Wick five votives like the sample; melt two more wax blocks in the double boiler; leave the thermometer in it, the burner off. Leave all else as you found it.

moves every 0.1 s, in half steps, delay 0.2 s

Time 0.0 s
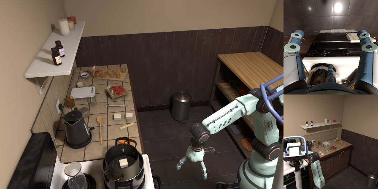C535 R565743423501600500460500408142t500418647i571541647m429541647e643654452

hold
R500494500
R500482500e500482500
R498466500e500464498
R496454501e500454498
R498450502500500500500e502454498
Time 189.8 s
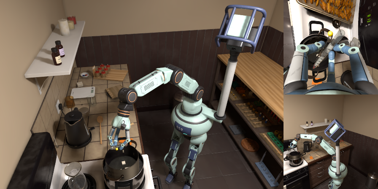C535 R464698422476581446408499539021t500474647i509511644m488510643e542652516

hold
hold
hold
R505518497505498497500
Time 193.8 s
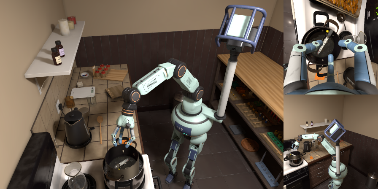C535 R470702431478584450408498538048t500468647i528516646m473516646e547645522

hold
hold
hold
hold
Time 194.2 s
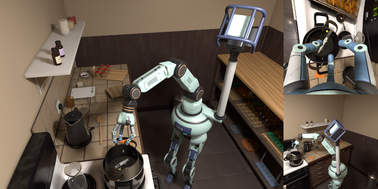C535 R470700431478584450408498538048t500468647i528516646m473516646e547644522

Rt500488500i510506500m489506500
Rt500476500i521512500m479512500
Rt500468500i529517500m471517500
Rt500464500i532519500m468519500
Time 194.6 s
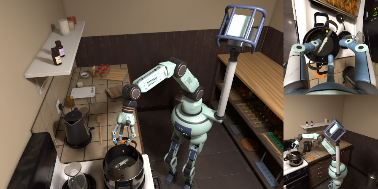C535 R470700431478584450408498538069t500456647i536521647m463521647e547644522

Rt500473499i525514499m475514499
Rt500486499m486508499
Rt500495499
Rt500498500
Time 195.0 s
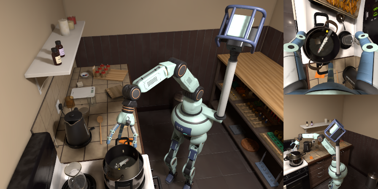C535 R470700431478584450408498538142t500420647i570540647m430540647e547644522

Rt500499500
hold
hold
hold
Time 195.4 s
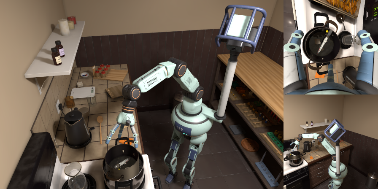C535 R470700431478584450408498538142t500418647i571541646m429541647e547644522

hold
hold
hold
hold
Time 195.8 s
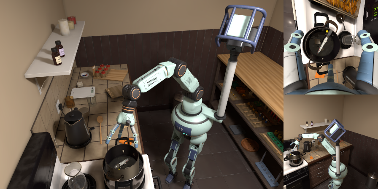C535 R470700431478584450408498538142t500418647i571541646m429541647e547644522

hold
hold
hold
hold
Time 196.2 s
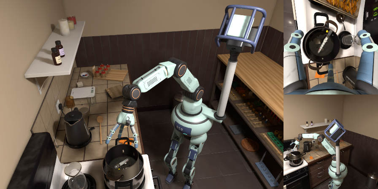C535 R470700431478584450408498538142t500418647i571541646m429541647e547644522

hold
hold
hold
hold
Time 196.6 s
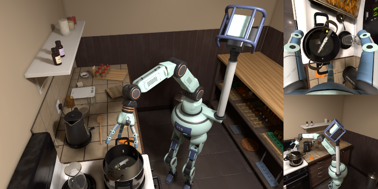C535 R470700431478584450408498538142t500418647i571541646m429541647e547644522

hold
hold
hold
hold
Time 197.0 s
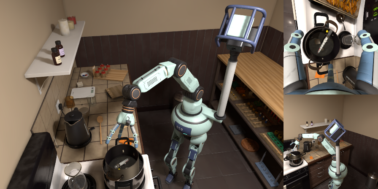C535 R470700431478584450408498538142t500418647i571541646m429541647e547644522

hold
hold
hold
hold
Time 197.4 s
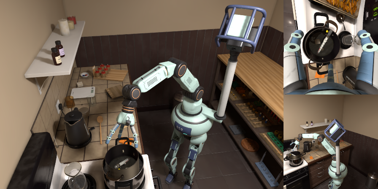C535 R470700431478584450408498538142t500418647i571541646m429541647e547644522

hold
hold
hold
hold
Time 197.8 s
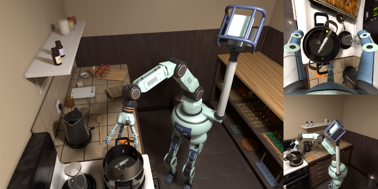C535 R470700431478584450408498538142t500418647i571541646m429541647e547644522

hold
hold
hold
hold
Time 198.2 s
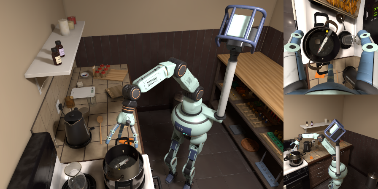C535 R470700431478584450408498538142t500418647i571541646m429541647e547644522

hold
hold
hold
hold
